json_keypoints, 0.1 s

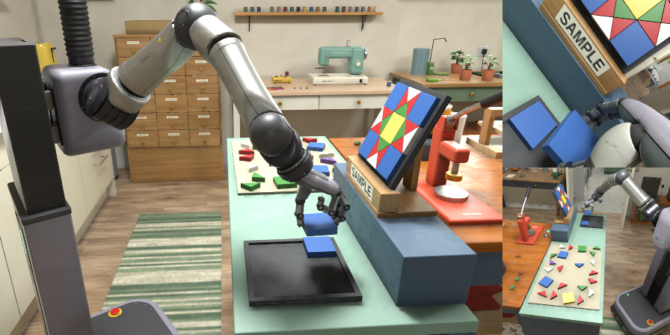R 274 -635 906, 0 1 -100, 89 -45 0, 53, tips 13 6 105, 20 72 105, 6 72 105, -8 36 47. Base. Camera -220 -1110 1269, 54 76 -36, 81 -58 0
{"arm": {"points": [273.7, -636.3, 1025.5, 241.2, -618.9, 905.7, 306.1, -651.9, 905.4], "thumb": [12.8, 6.4, 104.5], "index": [19.9, 71.9, 105.4], "middle": [5.6, 71.7, 105.0], "ring": [-8.5, 35.5, 47.1]}, "base": [0.0, 0.0, 0.000]}

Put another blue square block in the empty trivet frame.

{"arm": {"points": [256.8, -692.6, 984.9, 232.0, -677.7, 864.9, 281.6, -707.4, 864.9], "thumb": [13.6, 17.9, 104.5], "index": [19.0, 66.6, 105.6], "middle": [5.5, 65.2, 104.1], "ring": [-8.4, 35.6, 47.0]}, "base": [-0.1, -0.1, 0.000]}
